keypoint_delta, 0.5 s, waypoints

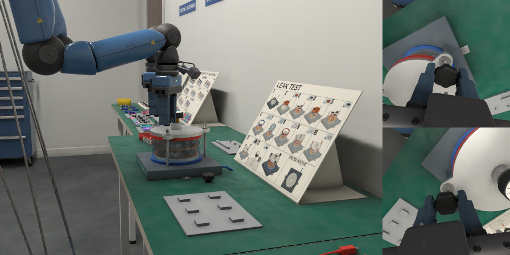R -65 174 1091, 0 100 0, 36 0 93, 35. L -109 171 1250, 0 100 0, 36 0 93, 35. Base. Camera 342, 0 18 98, 100 -1 0

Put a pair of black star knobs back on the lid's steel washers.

R500504504504500510495500489 L498505498496501488505500508 B500500500
